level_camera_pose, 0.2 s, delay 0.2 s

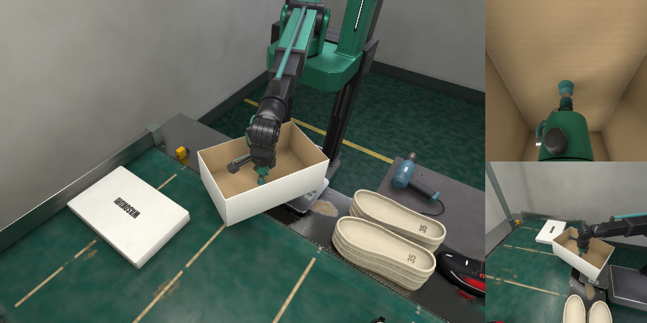R 54 691 593, 0 100 0, -64 0 77, 0. Camera 1547, 0 71 70, 100 0 0
R514673398500600500436500577000

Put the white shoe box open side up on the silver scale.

R528675414500600500412500547000
